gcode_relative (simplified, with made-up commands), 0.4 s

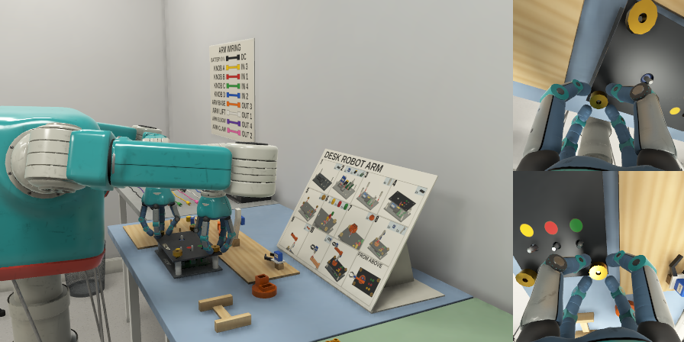R 391 -74 56, 0 0 -100, 62 -78 0, 31, tips 0 -22 123, 22 0 123, 0 22 123, -22 0 123. L 302 100 56, 0 0 -100, 91 -41 0, 30, tips 0 22 123, 22 0 123, 0 -22 123, -22 0 123. Base. Camera 5 -1112 450, 42 89 -19, 90 -43 -1

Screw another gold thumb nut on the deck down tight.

T1 G91 G1 X0.6 Y0.2 Z-0.9 A0.0 B0.1 C39.2 S5.1
T1 M100 (thumb) 0.0 7.4 0.1
T1 M100 (index) -6.8 0.0 0.2
T1 M100 (middle) 0.0 -8.6 0.1
T1 M100 (ring) 4.9 0.0 0.1
T2 G91 G1 X-0.1 Y0.0 Z-0.7 A0.0 B-0.4 C39.2 S16.4
T2 M100 (thumb) 0.0 -7.5 0.0
T2 M100 (index) -6.9 0.0 0.2
T2 M100 (middle) 0.0 7.6 0.1
T2 M100 (ring) 7.7 0.0 0.2
